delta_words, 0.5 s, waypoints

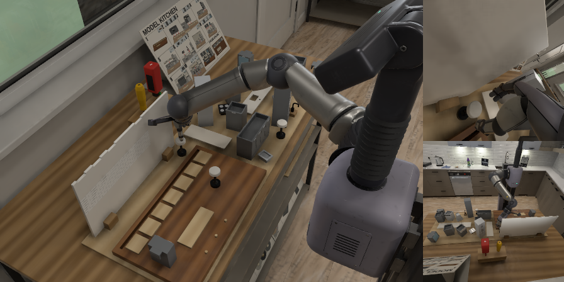R -130 881 967, 0 100 0, -3 0 100, 49, tips 13 8 104, 20 70 105, 6 70 105, -8 34 55. Base. Camera 993, -3 69 72, 100 4 0

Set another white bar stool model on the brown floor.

R left 9 down 37 away 1 tipaway 0 open 1t500500500i500500500m500500500r500500500 B500500500
